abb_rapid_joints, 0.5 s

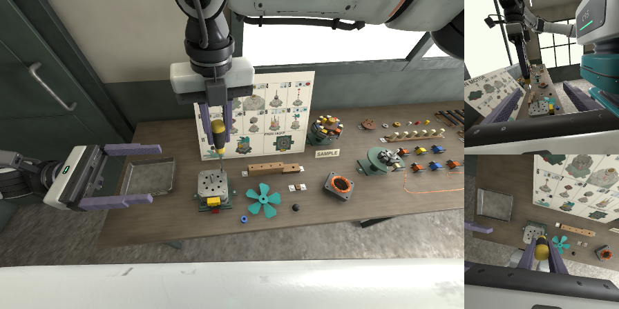R joints 108 9 -93 91 -72 89 -110, 409 26 1060, 0 0 -100, 19 -98 0, 28. L joints 66 88 -98 115 0 57 -123, 330 174 1038, 8 -100 -5, -100 -8 0, 112. Torso joints 394. Base. Head -1 54. Camera 143 -2 1353, 59 -1 -81, -2 -100 0
T_ROB_R: MoveAbsJ [108.5,8.6,-93.3,90.6,-71.9,89.3,-109.6], vmax, fine, tool0;
T_ROB_R: g_MoveTo 28.4;
T_ROB_L: MoveAbsJ [65.6,87.9,-98.5,115.0,0.4,57.3,-123.1], vmax, fine, tool0;
T_ROB_L: g_MoveTo 112.4;
Set_torso [393.9];
Set_base [0.0,0.0,0.0];
Set_head [-1.0,53.9];

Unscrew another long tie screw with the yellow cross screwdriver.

T_ROB_R: MoveAbsJ [114.5,8.2,-100.2,91.0,-65.9,83.7,-43.6], vmax, fine, tool0;
T_ROB_R: g_MoveTo 0.0;
T_ROB_L: MoveAbsJ [65.5,87.9,-98.5,115.0,0.4,57.3,-123.2], vmax, fine, tool0;
